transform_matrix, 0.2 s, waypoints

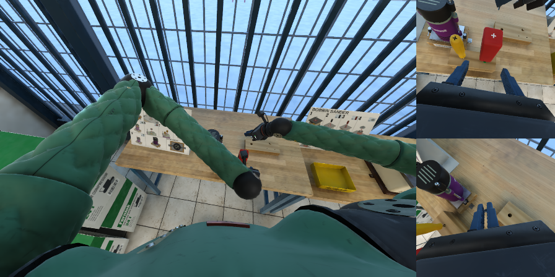R 602 -309 190, 53 36 -77, 56 -83 0, 8. L 397 -212 206, 62 -25 -74, -38 -93 0, 72. Base. Head -8 52. Camera 135 -19 799, 60 -8 -79, -14 -99 0
right matrix: 0.637 0.560 0.531 0.602 0.428 -0.829 0.361 -0.309 0.642 -0.003 -0.767 0.190; gripper: 0.008
left matrix: 0.689 -0.377 0.619 0.397 -0.282 -0.926 -0.250 -0.212 0.667 -0.003 -0.745 0.206; gripper: 0.072
base: 0.000 0.000 0.000
head: -0.141 0.908

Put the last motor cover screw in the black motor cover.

right matrix: 0.608 0.602 0.517 0.611 0.460 -0.798 0.388 -0.258 0.646 0.002 -0.763 0.207; gripper: 0.000
left matrix: 0.689 -0.377 0.619 0.397 -0.282 -0.926 -0.250 -0.212 0.667 -0.002 -0.745 0.206
